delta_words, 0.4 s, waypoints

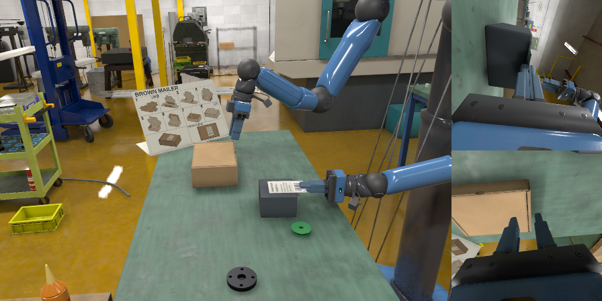R 14 422 1157, -24 97 -4, 16 0 -99, 30. L 223 541 983, -100 0 3, 0 -100 0, 0. Base. Camera 616, -1 38 92, 100 4 0

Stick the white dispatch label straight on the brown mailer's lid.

R right 0 L right 14 up 13 tipaway 0 open 1 B500500500
